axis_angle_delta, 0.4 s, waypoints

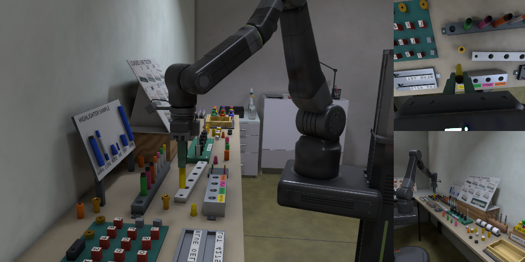R 398 358 150, 0 0 -100, 24 -97 0, 17. Base. Camera 54 1136 437, 35 -91 -23, -93 -36 0

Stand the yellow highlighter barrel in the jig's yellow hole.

position: -7.9 -2.8 -1.5; rotation: -0.28 0.95 0.12 0.3; gripper: 1.2
base: 0.0 0.0 0.0
